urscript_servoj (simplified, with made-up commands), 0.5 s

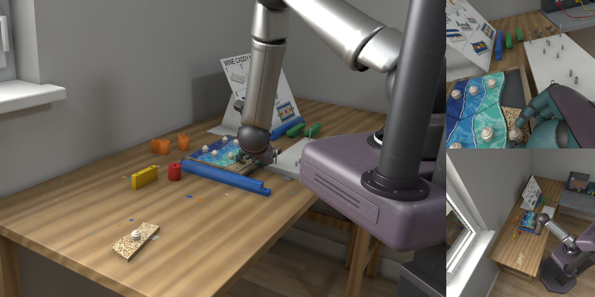R joints -19 65 -5 106 57 -47 55, 601 17 42, 71 14 -69, 18 -98 -1, 11, tips 15 28 124, 16 64 126, 7 45 63, -10 43 56, -22 41 51. Torso joints 759. Camera -468 627 522, 84 -42 -35, -43 -90 6
servoj([-0.3379, 1.1408, -0.0847, 1.8424, 0.9886, -0.8273, 0.9606])
rq_move(226)
set_thumb([0.015, 0.028, 0.124])
set_index([0.016, 0.064, 0.126])
set_middle([0.007, 0.045, 0.063])
set_ring([-0.010, 0.043, 0.056])
set_little([-0.022, 0.041, 0.051])
set_torso([0.759])

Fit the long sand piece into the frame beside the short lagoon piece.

servoj([-0.3477, 0.9637, -0.0711, 2.0820, 0.6671, -0.8816, 1.0464])
rq_move(213)
set_thumb([0.015, 0.025, 0.124])
set_index([0.015, 0.069, 0.126])
set_middle([0.007, 0.044, 0.071])
set_ring([-0.010, 0.041, 0.062])
set_little([-0.022, 0.040, 0.057])
